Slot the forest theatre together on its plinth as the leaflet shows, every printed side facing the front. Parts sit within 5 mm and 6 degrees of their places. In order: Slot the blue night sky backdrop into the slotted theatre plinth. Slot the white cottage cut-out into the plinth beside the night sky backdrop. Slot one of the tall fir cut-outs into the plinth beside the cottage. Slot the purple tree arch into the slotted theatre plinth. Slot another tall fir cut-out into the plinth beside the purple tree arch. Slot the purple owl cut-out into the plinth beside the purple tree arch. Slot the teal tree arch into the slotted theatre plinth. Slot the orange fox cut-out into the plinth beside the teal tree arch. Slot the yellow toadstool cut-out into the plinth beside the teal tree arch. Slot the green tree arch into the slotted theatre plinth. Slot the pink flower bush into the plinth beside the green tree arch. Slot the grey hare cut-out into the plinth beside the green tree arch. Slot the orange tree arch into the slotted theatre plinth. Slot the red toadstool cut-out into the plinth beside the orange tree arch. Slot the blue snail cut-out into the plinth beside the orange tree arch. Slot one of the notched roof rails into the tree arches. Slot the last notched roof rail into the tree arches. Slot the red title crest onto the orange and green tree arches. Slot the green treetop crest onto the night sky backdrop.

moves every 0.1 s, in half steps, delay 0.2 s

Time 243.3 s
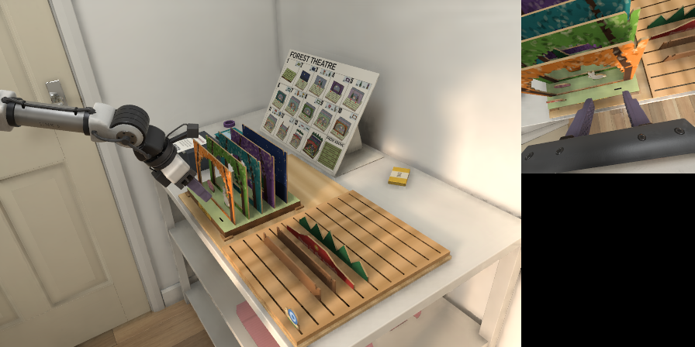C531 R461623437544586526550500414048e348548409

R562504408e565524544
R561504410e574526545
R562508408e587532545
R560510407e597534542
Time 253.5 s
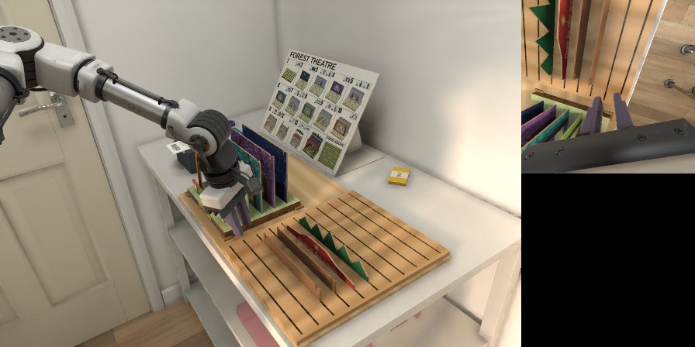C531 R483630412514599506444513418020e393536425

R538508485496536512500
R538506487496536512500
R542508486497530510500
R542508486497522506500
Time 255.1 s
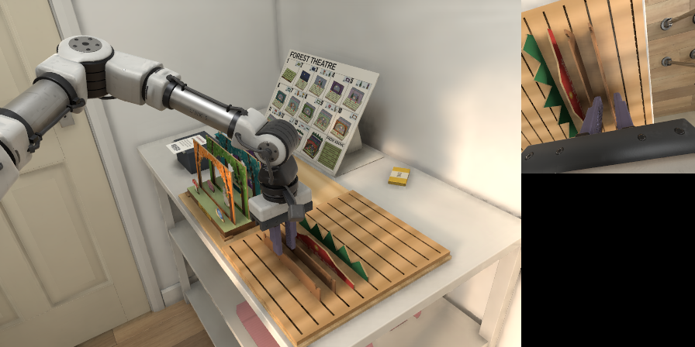C531 R503635398500600499413500450020e422542425

R502524498
R500514500
R500504500
hold
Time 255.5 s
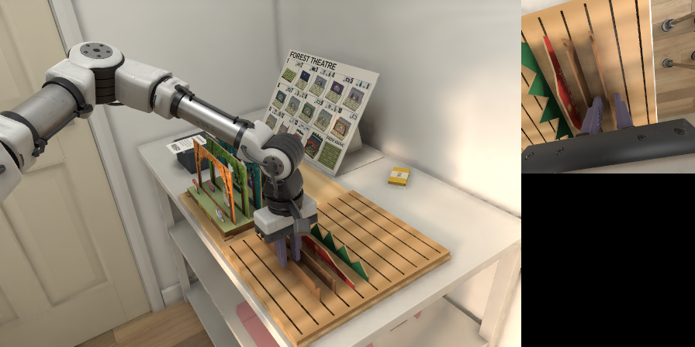C531 R505640396500600499413500450020e425546425

R500500500500500500480
hold
hold
hold
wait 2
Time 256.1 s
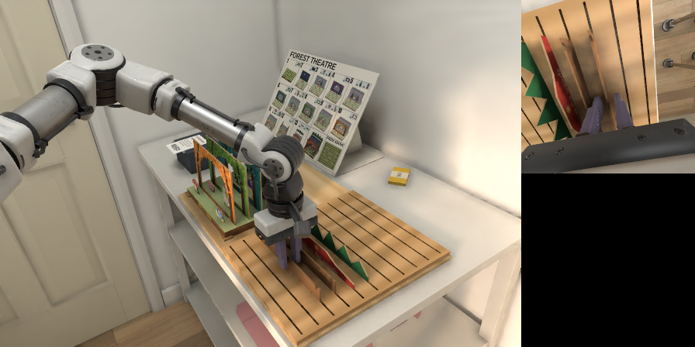C531 R505641396500600499413500450019e425546425

R500498500
R500484500
R500466500
R495444503500498500500e484466498
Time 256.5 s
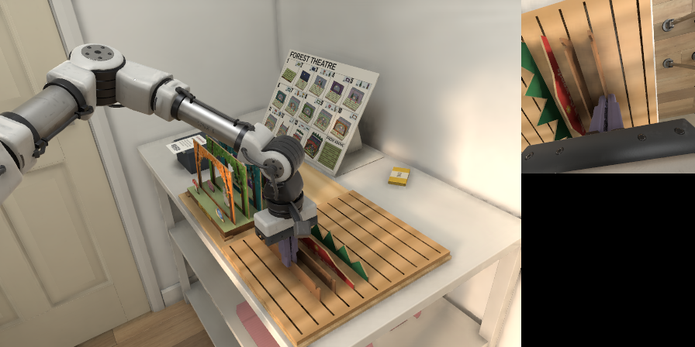C531 R505641396500600499413500450002e425546425

R491430509498492500500e476456497
R483420522500480500500e462450497
R473418531500468500500e454450496
R464422537500462500500e444456496
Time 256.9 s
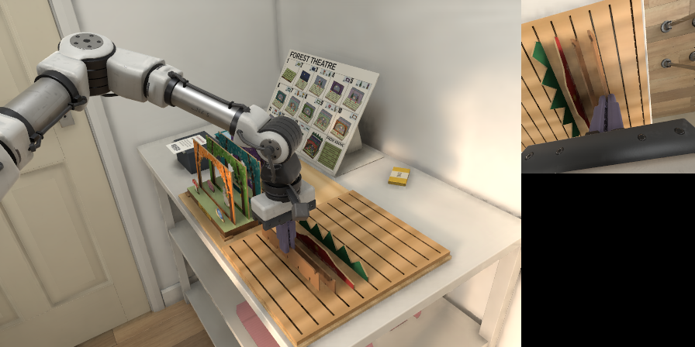C531 R504630397501600499415500448002e422540424

R460428543500460500500e437482501
R458436551500460502500e435494503
R458440555498460502500e437498501
R459444563500458502500e441504502
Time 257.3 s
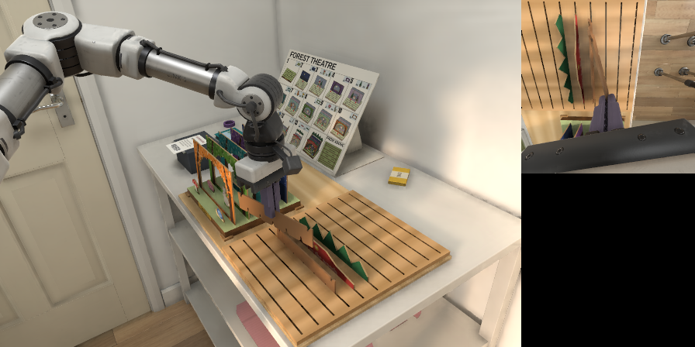C531 R497614404501600500431501428002e410532424

R460450567500458500500e448496497
R465456574500460500500
R469462578500460500500
R474468583500460500500
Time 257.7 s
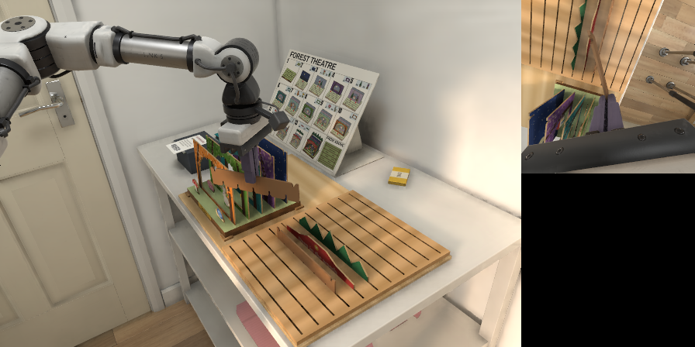C531 R489602417501600499455500411002e398531424

R475472587500460502500e484512502
R477478588502460502500e489520505
R477486588502460500500e493512503
R475492589502460500500e496500499
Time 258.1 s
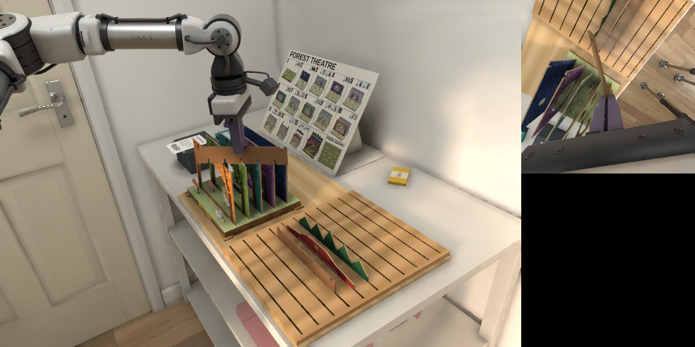C531 R483594434501600499483499402002e392531423

R473494589500460500500
R473500589500460500500
R473506589502460500500
R472512587502460500500e512508504
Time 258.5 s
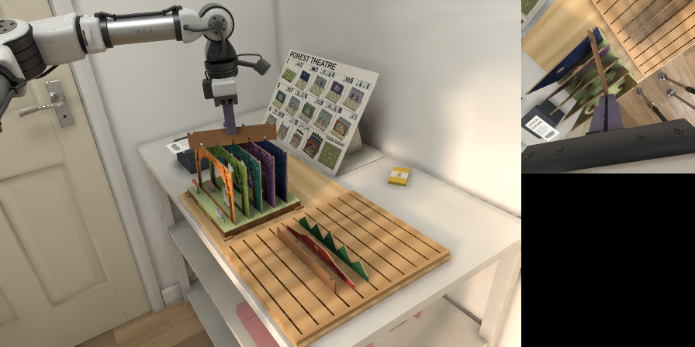C531 R478592453501600500512500401002e391533424

R470516587502462500500e514510504
R467520588502468500500e521518509
R467524588500474500500e521524507
R473524573
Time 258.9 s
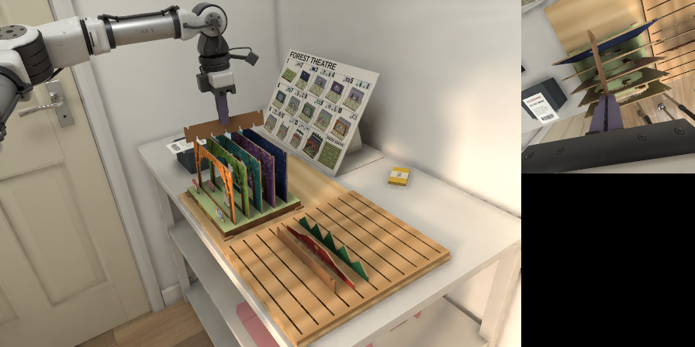C531 R473594472500600500540500408002e394535425

R483520550502496500500
R492512525
hold
hold
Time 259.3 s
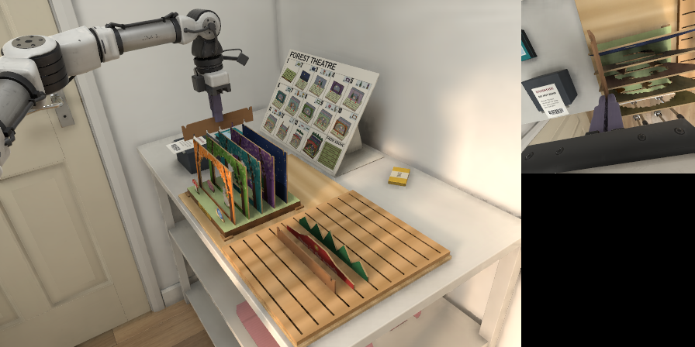C531 R467599487500600500550500414002e398540426

hold
R500508498
R500516498
R500520498
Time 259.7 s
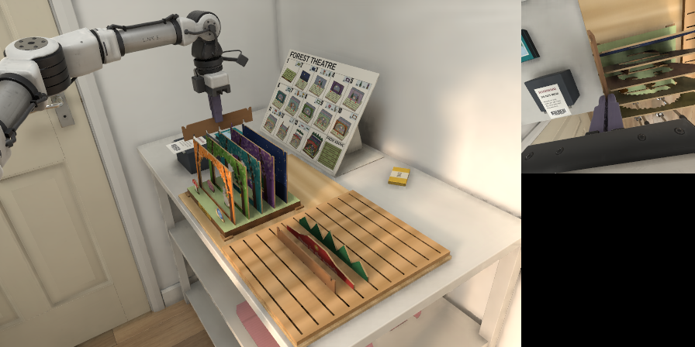C531 R467600488500600501550501414002e399541427

R502518500
R500514500
R500512500
R496510497
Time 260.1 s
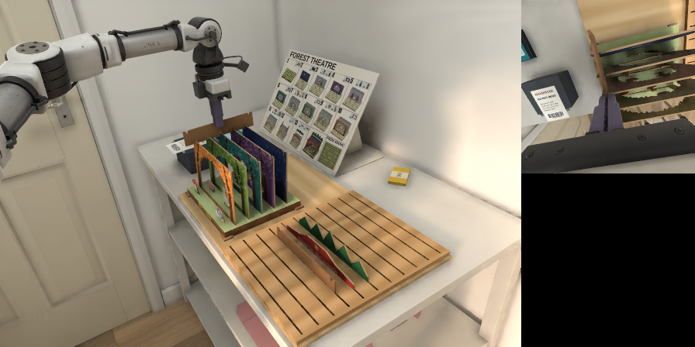C531 R467603488500600501550501413002e398542427

R495510495
R491506495
R493502495
R494500497
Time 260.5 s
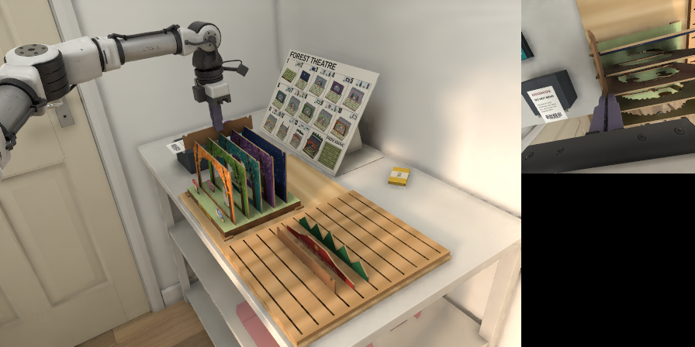C531 R466605487500600501550501413002e397544427

R498500500
hold
hold
hold
R500504500
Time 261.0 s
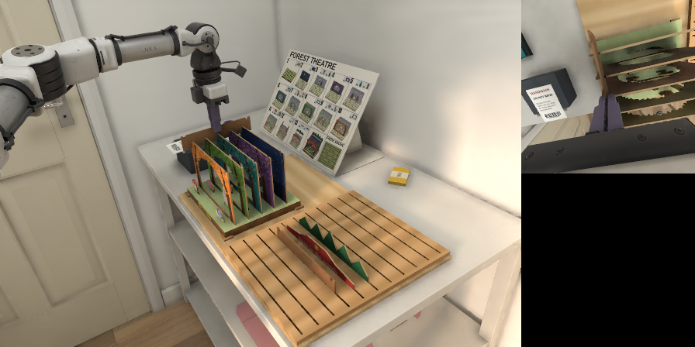C531 R465606487500600501550501413002e396544427

R500510500500500500511
Re502498500
hold
hold
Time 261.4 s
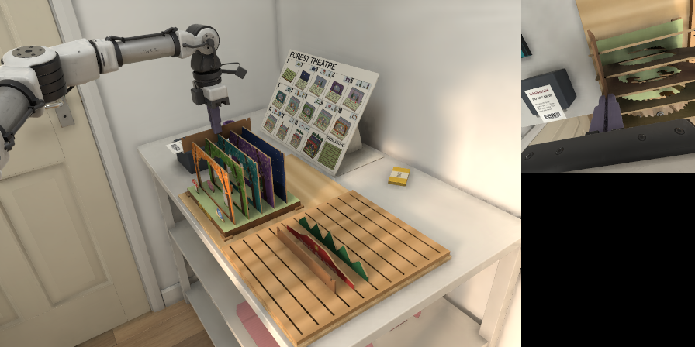C531 R465607487500600501550501413002e396544427

R500496500
R500476500
R500456498
R508458487
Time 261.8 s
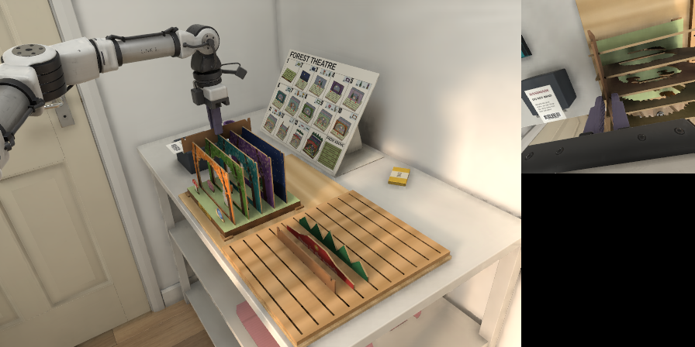C531 R465606487500600501550501413013e396543427

R516474472500502500500
R529490454500514500500e493482495
R537496441500526500507e493482495
R540498433500534500500
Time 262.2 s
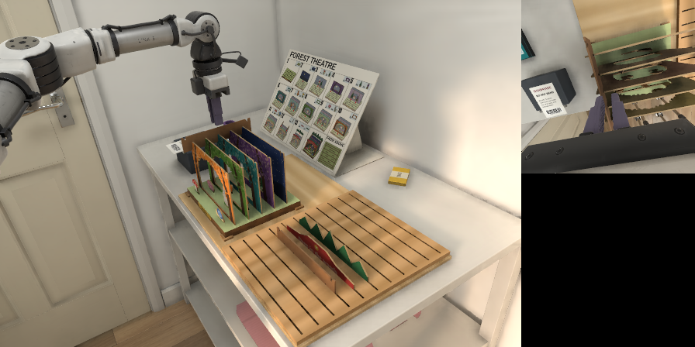C531 R468599483500600501549501413013e395540426

R540500433498538500500
R538502433498538500500
R538502435500538500500e502494498
R538502435500538500500e508492499
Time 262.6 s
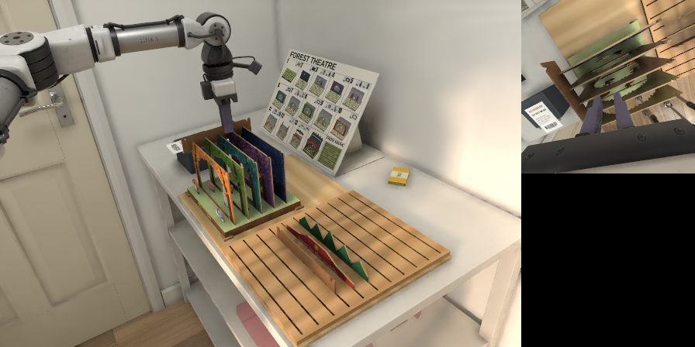C531 R476599469501600501526500403020e394538426

R538504433498540500500e510496499
R538506433498540500500
R536508432500538500500
R534510432500538500500
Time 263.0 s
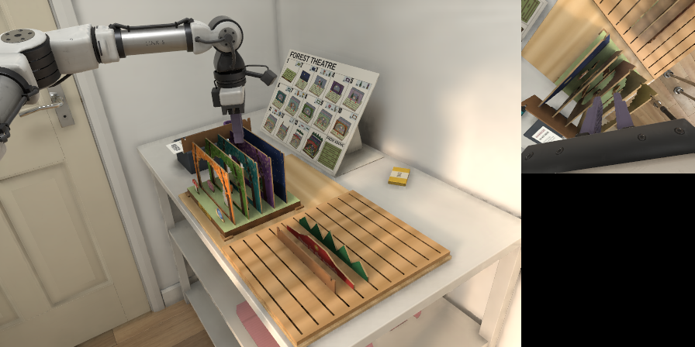C531 R483600455501600500498500400020e396537425

R532514432500538500500e516504502
R528518431498538500500e516504502
R526524433498538500500e516508502
R525534437500538500500
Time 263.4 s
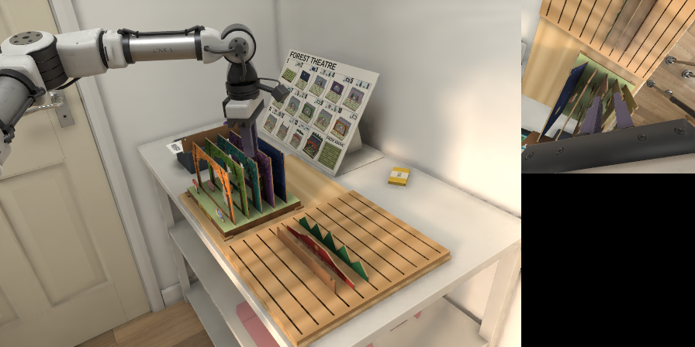C531 R490602440501600500470501405020e399538426

R527542441500538500500
R528548445500538500500
R529550452500538500500e530526504
R529554454500540500500e534524503
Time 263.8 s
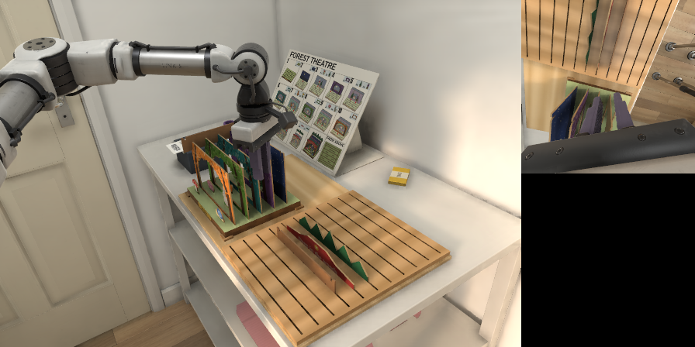C531 R495609427501600500445500416020e403541427

R530556458500540500500e534532503
R528560460498538500500e532536503
R530558462498536498500e532534501
R527554463500526498500e533528499
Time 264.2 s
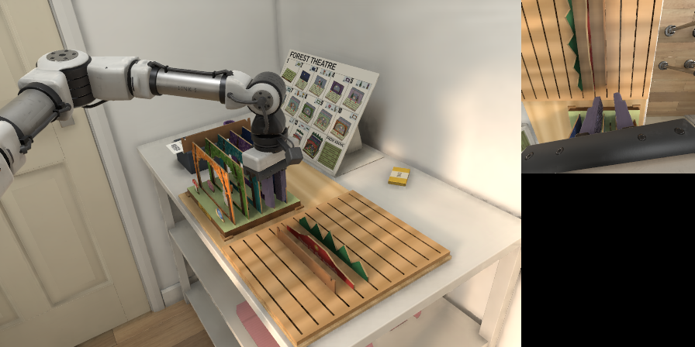C531 R501621417500600499423500436020e410547427

R525548467500516500500
R515530480
R505510493500502500500
hold
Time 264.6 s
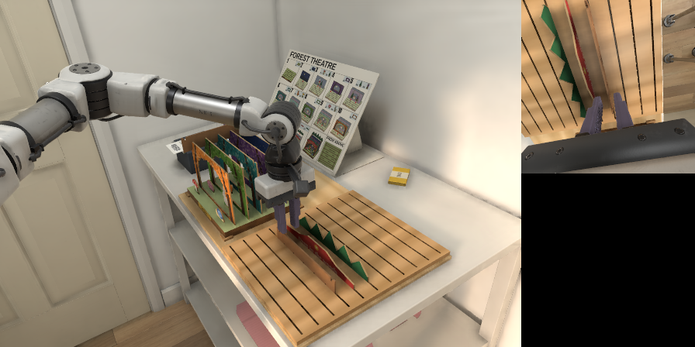C531 R506632410500600499414500450020e417554427

hold
R510502483
R521504467
R526510457
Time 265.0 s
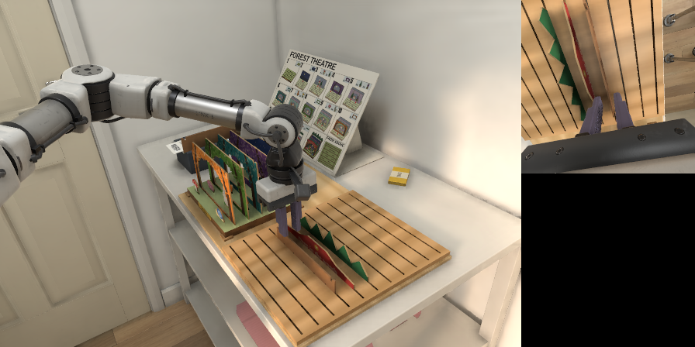C531 R507632410500600499414500450020e418555427

R524518459e533504493
R516526472e527506494
R508528485e512514498
R503526494
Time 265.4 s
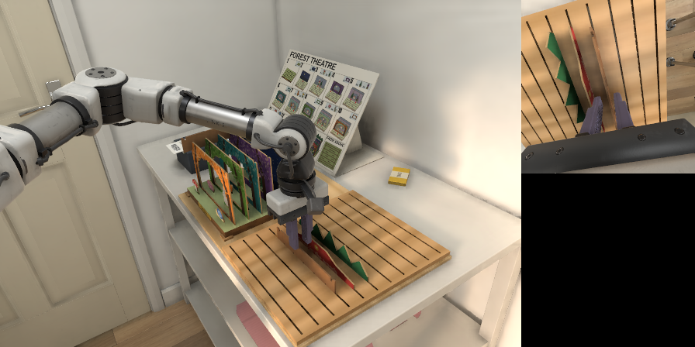C531 R511635401500600499414500450020e424556426

R500526498
R500516500
hold
hold
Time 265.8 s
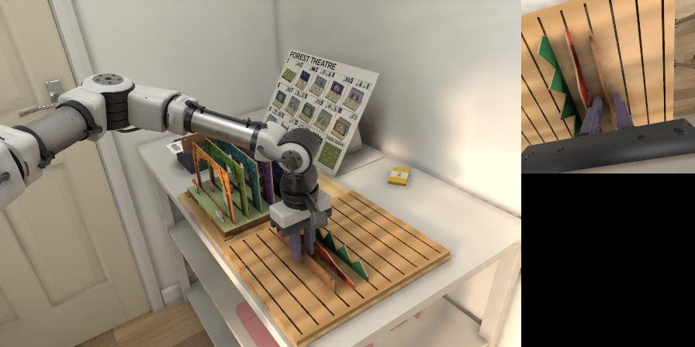C531 R512640400500600499414500450020e426559425

R500500500500500500480
hold
hold
hold
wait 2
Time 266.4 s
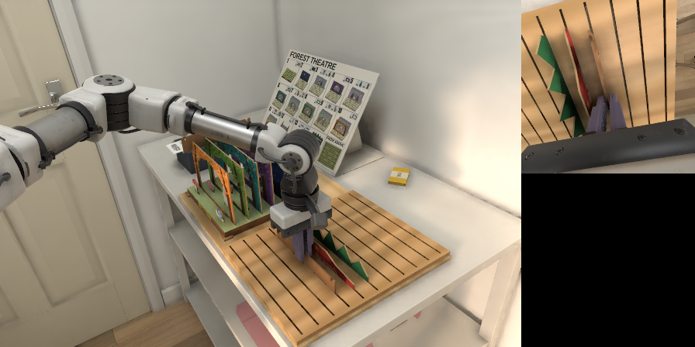C531 R512641400500600499414500450003e426559425

R500492500
R500476500
R500460502500498500500
R497450504500492500500
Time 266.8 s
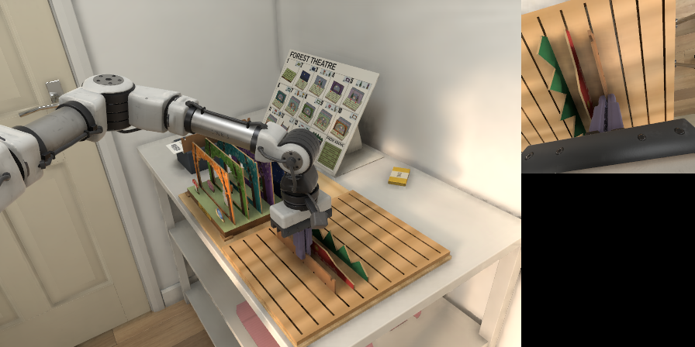C531 R512640400500600499414500450002e426559425

R497448510500482500500e492468501
R494452515500470500500e490466501
R491456521500464500500
R488462529500462500500
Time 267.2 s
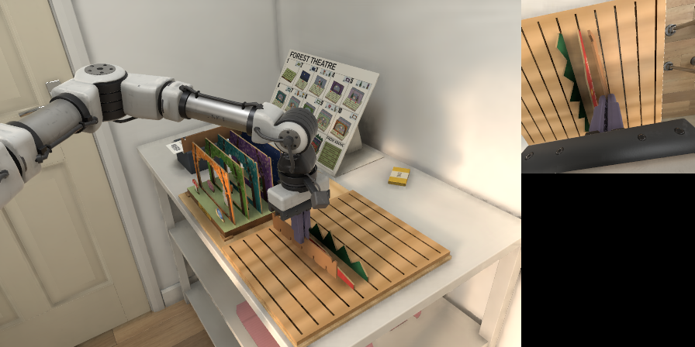C531 R512630401501600499418500442002e425554426

R485466532500462500500
R485464532500462500500
R486462528500462500500
R486460526500462500500e482472499
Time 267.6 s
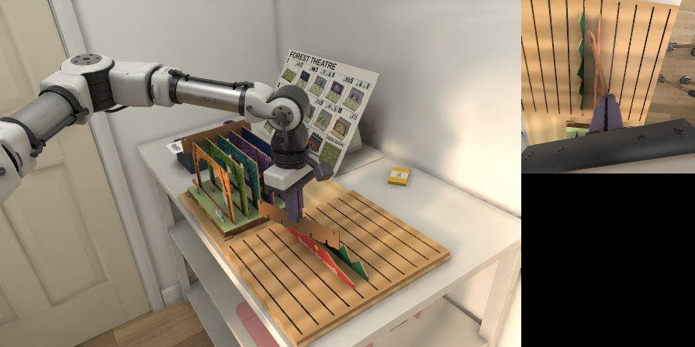C531 R509621407501600499438500422002e420550426

R484460524500462500500e484468498
R485458522500462502500
R485460522500462502500
R484462526500462500500
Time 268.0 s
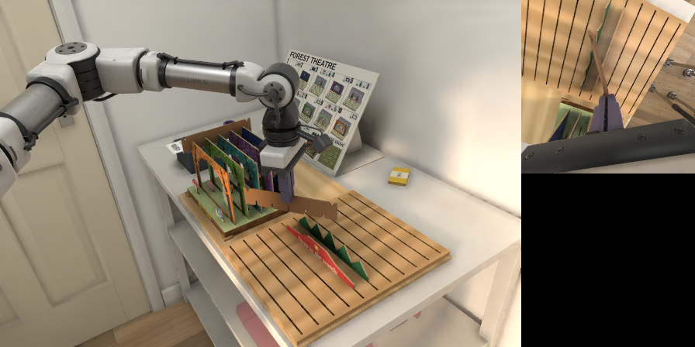C531 R506613413501600500461500408002e416544426

R482468530500462500500
R479472535500462500500e476482499
R479478537500462500500e478478497
R478482539500462500500
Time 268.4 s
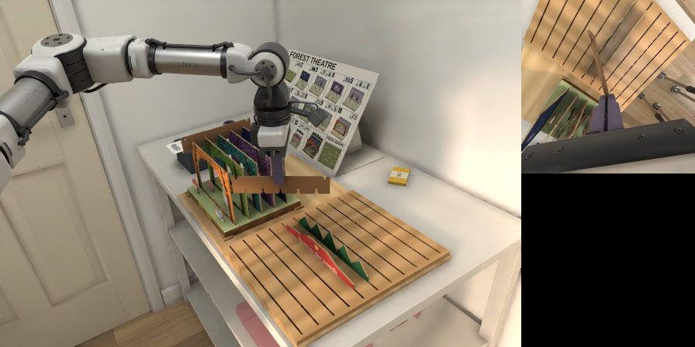C531 R503606419501600500488500401002e412540426

R478484543500462500500
R478486543500462500500
R478488543500462500500
R478490541500462500500
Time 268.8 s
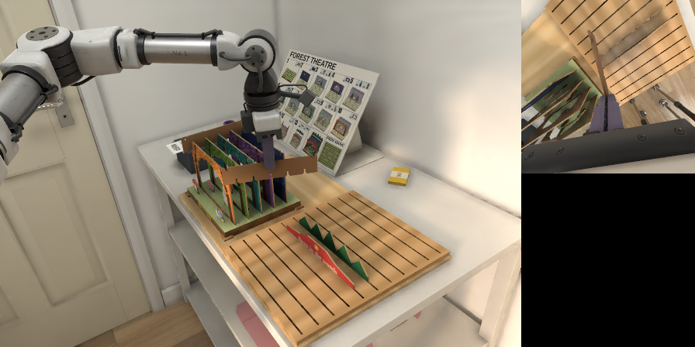C531 R498602427501600500516500401002e407537426

R477490545500462500500e482490497
R475492549500464500500e484486496
R477494547500474500500
R480498542
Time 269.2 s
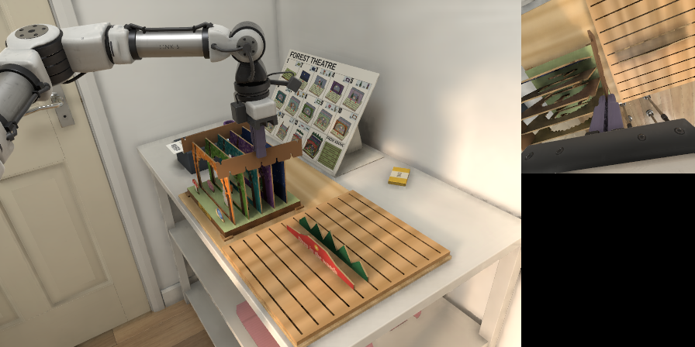C531 R494600437501600500543500410002e403536425

R486502528
R492502513502500500500
hold
hold
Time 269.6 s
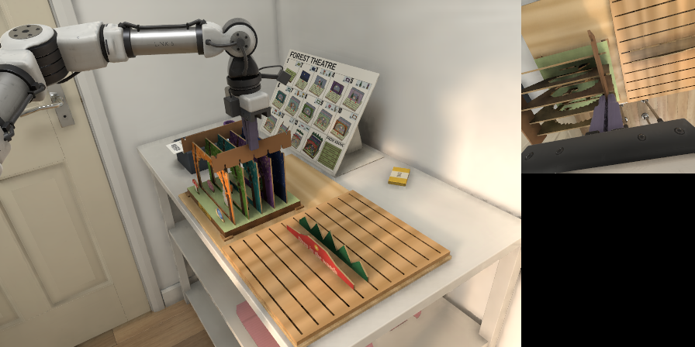C531 R490599444501600500550500413002e400535425

hold
R500508500
R502516500498500500500
R502520500
R500518500
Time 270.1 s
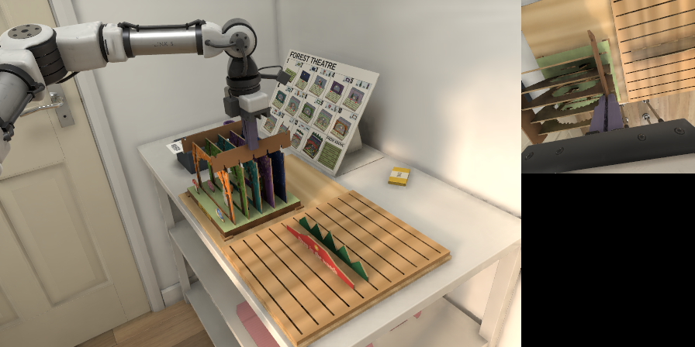C531 R490600444501600501550501414002e400535425

R500516500
R500514500
R500510500
R500508500
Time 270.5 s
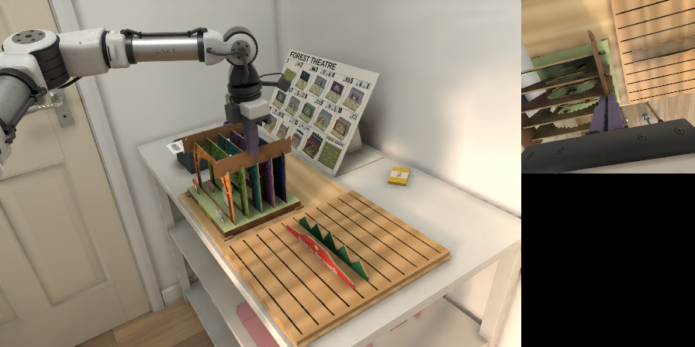C531 R490604444501600500550500414002e400538426

R500504500
R500502500
hold
hold
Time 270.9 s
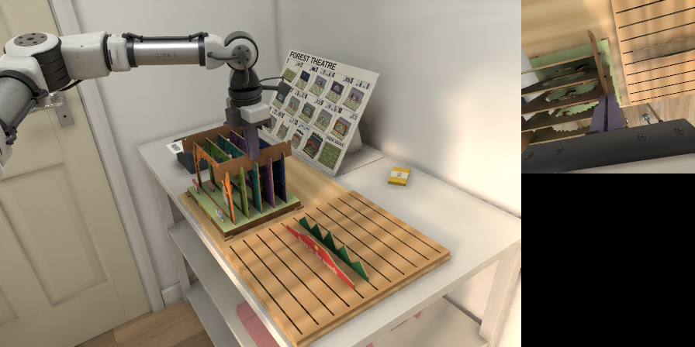C531 R490605444501600500550500414002e400539426

R498504498
R498510498500500500511
hold
hold
hold
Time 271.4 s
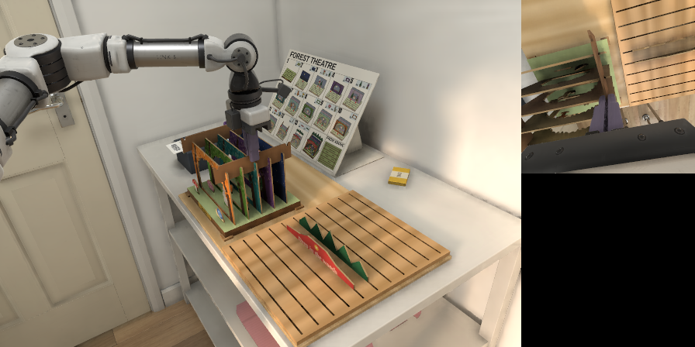C531 R490607444501600500550500414002e400539426

hold
hold
R500496500
R498476500e501480496
R500452500
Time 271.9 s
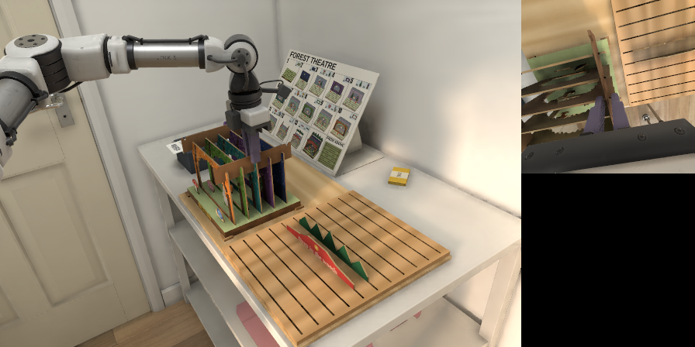C531 R490607444501600500550500414013e400540426

R502438498500508500500
R507442493500520500507
R517458482500530500500
R524478473500536500500e520492499
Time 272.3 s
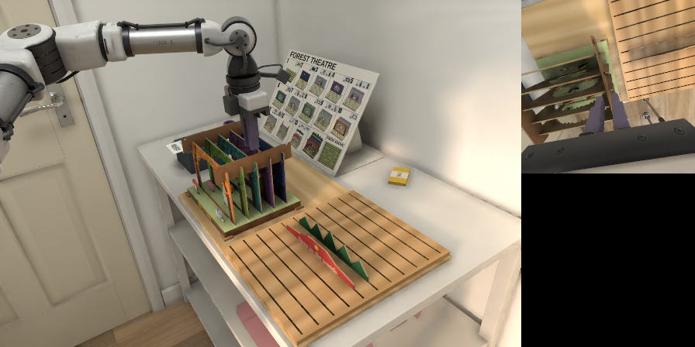C531 R490597444501600500547500412013e400535425

R527500469500538500500e522496499
R524516471500540500500
R522528473500540500500
R522532473500538500500
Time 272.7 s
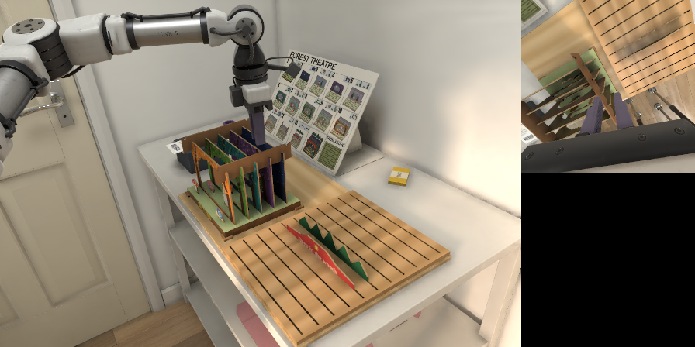C531 R495594438501600500523500403020e403533425

R520534475500538500500
R518534476500538500500
R518536476500540500500e514520504
R517538478500540500500e516516502
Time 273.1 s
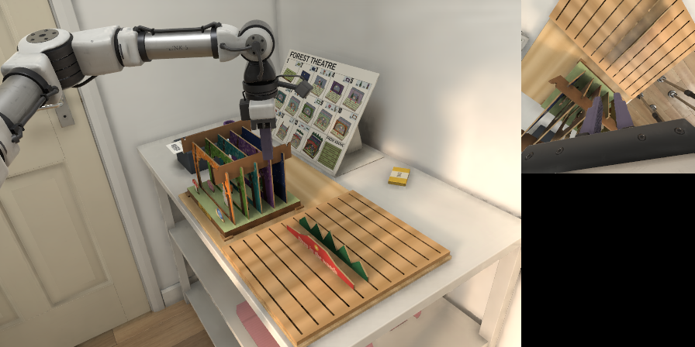C531 R499600433501600500494500400020e407538426

R517536478500538500500
R517536478500538500500
R517536478500538500500
R518536476500538500500
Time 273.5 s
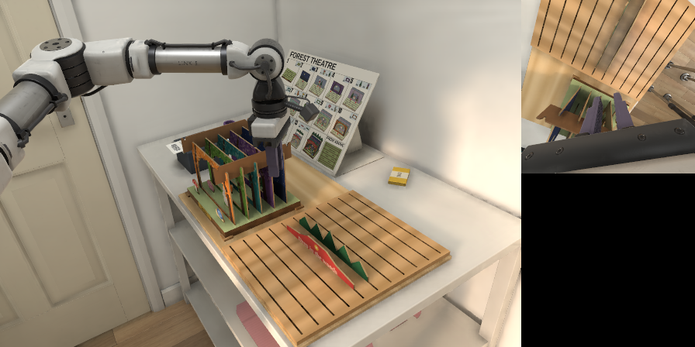C531 R502608428501600499466500406020e410542427

R519534477500538498500e518516501
R519536477500540498500
R519534477500540500500
R521534477500538500500
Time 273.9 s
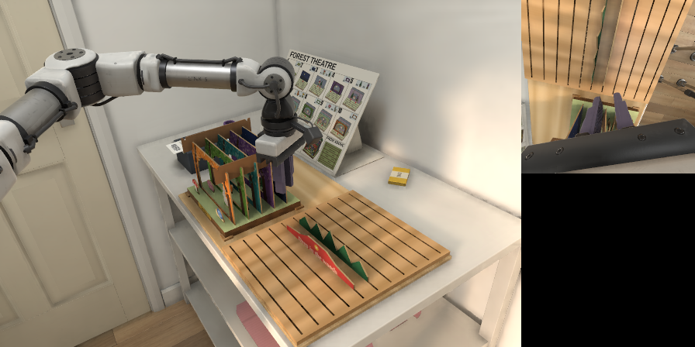C531 R506615423501600499442500419020e414547427

R521532479500538500500
R521532477500538500500
R522534475500530500500e527514496
R522532475500520498500
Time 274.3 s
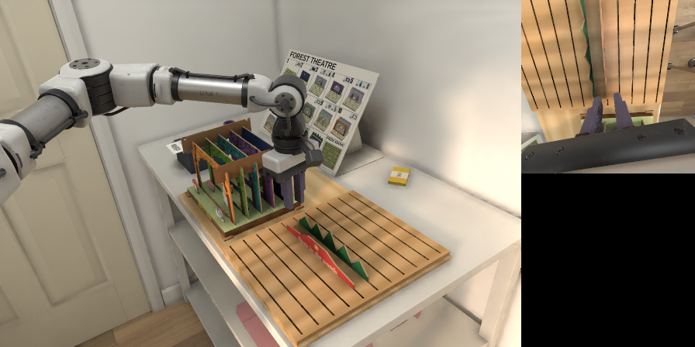C531 R510622418500600499421500439020e419552427

R514520486500510498500
R507508495500504500500
hold
hold
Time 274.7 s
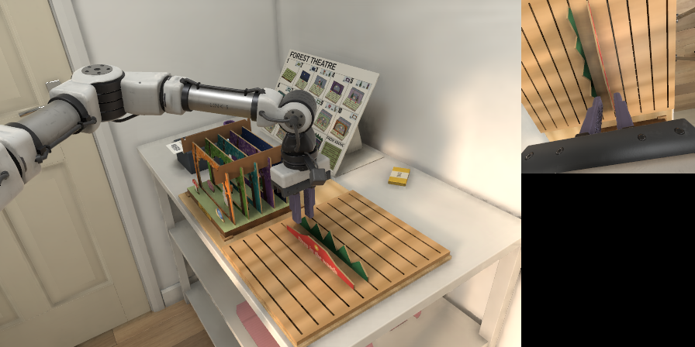C531 R514628414501600499414500450020e423555426

R513504478
R525510455
R529526452
R521540463
